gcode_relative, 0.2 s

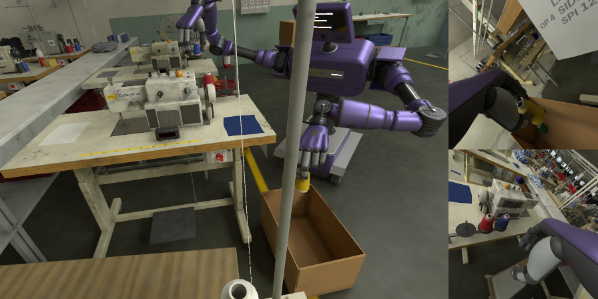R 790 -620 1022, -9 1 -100, 99 -9 -9, 73, tips 26 32 218, 41 131 219, 11 132 219, -17 71 115, -37 68 104. L 961 176 516, 27 12 -96, -95 -10 -28, 42, tips 26 -46 217, 41 -114 219, 11 -114 219, -17 -75 98, -39 -74 89. Camera 1937 460 1270, -66 -53 -53, -59 80 -6

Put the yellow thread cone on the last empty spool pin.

T1 G91 G1 X0.0 Y0.0 Z0.0 A0.0 B0.0 C0.0 S72.8
T2 G91 G1 X-13.4 Y-18.2 Z41.8 A-0.4 B0.3 C-5.3 S27.3
